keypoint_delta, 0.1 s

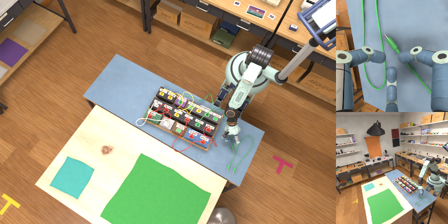R 446 1584 451, 20 82 -53, -28 57 78, 23, tips 0 -20 132, 17 10 132, -17 9 132. Base. Camera 1626, 2 92 38, 100 -2 0

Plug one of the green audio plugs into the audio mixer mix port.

R500501499501498497499503504t500500500i500500500m500500500
